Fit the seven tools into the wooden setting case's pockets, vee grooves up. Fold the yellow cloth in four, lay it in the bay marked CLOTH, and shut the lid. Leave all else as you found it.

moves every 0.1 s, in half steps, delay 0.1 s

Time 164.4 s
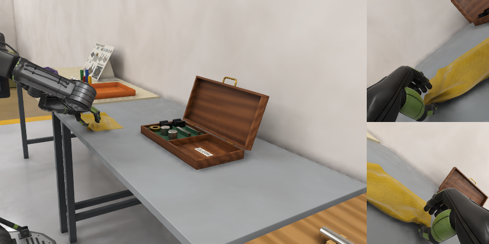C517 R398621631543587526574450545030t515524624i520570625m504570625r488570621l472572609e409573553 L366622681543587526426550455031t515476624i521430625m504430625r488431622l472428609e269576706

R482444487e507484504 L482444487
R484438488e508480506 L484438488
R487450489e506482505 L489450490
R492468494e504488504 L492468494
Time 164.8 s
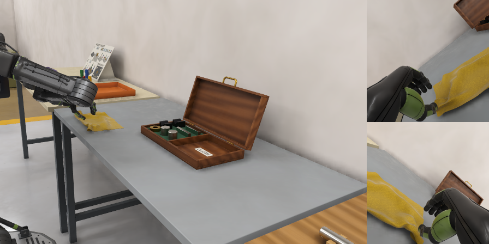C517 R394610628543587526574450545030t515524624i520570625m504569625r488570621l472572609e411570554 L362610679543586526426550455031t515476625i521430625m504430625r488431622l472428609e267572707

R497486496 L496484496
hold
R499498497
hold
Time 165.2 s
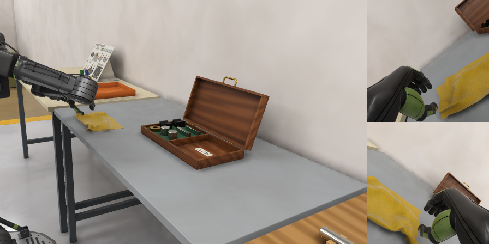C517 R393606628543587526574450545030t515524624i520570625m504569625r488570621l472572609e411568555 L361606678543587526426550455031t515476625i521430625m504430625r488431622l472428609e267570708

L501500498
R501500498499504506500 L503502499496500507500
R503504499496508512500 L504506500491500513500
R505510498493512519500 L508512502485498522500
R506514496490516524500 L512518504481498529500
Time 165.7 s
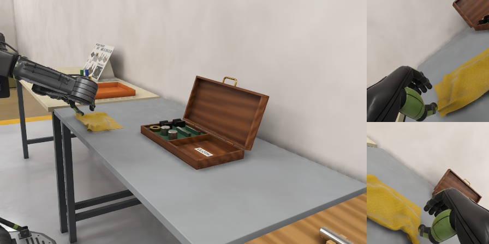C517 R393607628539589523578455543030t515524624i520570625m504569625r488570621l472572609e411569555 L362608679536590522423543452031t515476625i521430625m504430625r488430622l472428609e268570708

R509516496488520528500 L513518502480498530500
R509516496488520528500e496506503 L513518502480498530500
R509516496488520528500e498504504 L511518501480498530500
R508514497488520528500 L511516501482498527500e535488506
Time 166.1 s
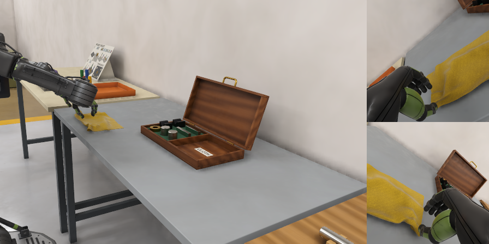C517 R395612627519598509592479532030t515524624i520570625m504569625r488570621l472572609e410571555 L364614679511599507417513446031t515476625i521430625m504430625r488430622l472428609e277568710

R508514497488518525500 L507512499486498520500
R508512497488516523500 L503506499491498513500
R504510496494512517500 L501502498
R502506496497508510500
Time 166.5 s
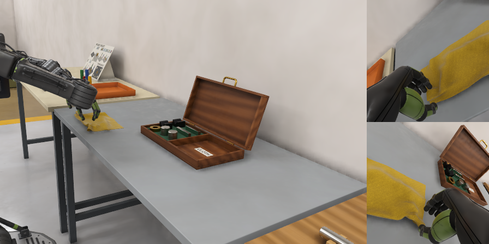C517 R396615626503600501597497522030t515524624i520570625m504569625r488570621l472572609e410573555 L365616679500600500417500445031t515476625i521430625m504430625r488430622l472428609e281566710

L499498497500500500500
R501498498499500502500
hold
hold
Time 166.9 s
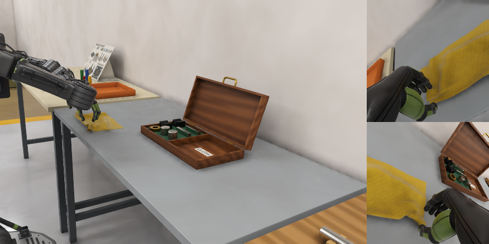C517 R396616626500600500598500520030t515524624i520570625m504569625r488570621l472572609e409574555 L365616679500600500417500445031t515476625i521430625m504430625r488430622l472428609e281567710

hold
hold
R498512499 L499512497
R498524499 L499528497
R498530499 L499536497
